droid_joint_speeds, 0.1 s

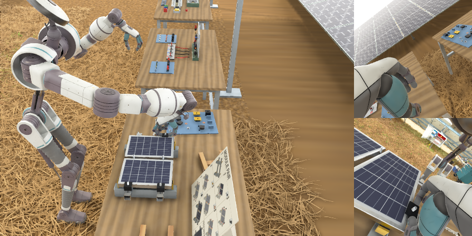R joints 106 34 -101 68 113 -106 -144, 724 -258 100, 0 0 -100, -100 3 0, 17, tips 25 32 133, 26 83 135, 9 56 79. L joints 4 56 49 133 69 -96 14, 444 524 291, 0 1 -100, -100 0 0, 40, tips 21 -28 153, 33 -89 155, 9 -88 155. Torso joints 503. Base. Camera 807 -1739 1232, -1 83 -56, 100 3 2

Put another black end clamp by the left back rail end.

[0.00, 0.00, 0.00, 0.00, 0.00, 0.00, 0.00, 0.98, -0.005, -0.016, 0.006, -0.010, 0.029, 0.017, 0.000, 0.000, 0.000, 0.00, 0.00, 0.00, 0.00, 0.00, 0.00, 0.00, 0.67, 0.000, 0.000, 0.000, 0.000, 0.000, 0.000, 0.000, 0.000, 0.000, 0.000, 0.000, 0.000, 0.00]
